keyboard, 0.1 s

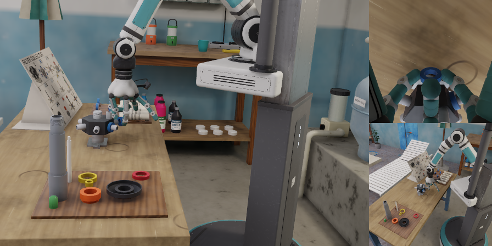R -195 418 1484, -1 100 0, -29 0 -96, 93, tips 0 -119 127, 110 -36 130, 14 18 147, 13 -17 93, -21 -7 147. Base. Camera 482, 2 27 96, 100 -6 0

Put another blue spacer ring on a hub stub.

> a4 r1 s3 x15
